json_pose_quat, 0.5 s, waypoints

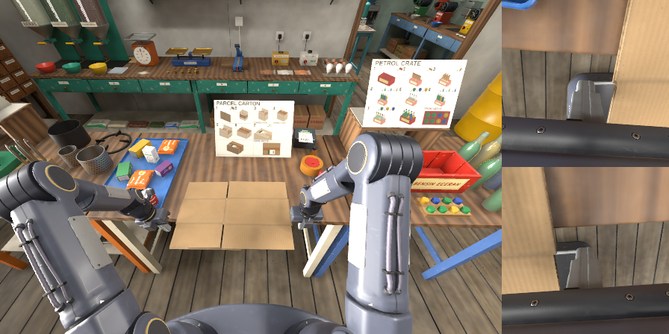R 469 -203 841, 7 0 -100, 0 -100 0, 0. L 470 346 819, 7 -27 -96, 0 -96 27, 0. Base. Head 0 45. Camera 57 2 1593, 71 0 -71, 0 -100 0
{"right": {"position": [0.469, -0.203, 0.841], "rotation": [0.001, -0.999, -0.001, -0.034], "gripper": 0.000}, "left": {"position": [0.470, 0.346, 0.819], "rotation": [0.135, 0.990, 0.004, 0.033], "gripper": 0.000}, "base": [0.000, 0.000, 0.000], "head": [0.000, 0.785]}

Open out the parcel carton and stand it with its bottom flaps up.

{"right": {"position": [0.468, -0.177, 0.840], "rotation": [0.001, -0.999, -0.001, -0.036]}, "left": {"position": [0.469, 0.320, 0.820], "rotation": [0.134, 0.990, 0.004, 0.035]}}
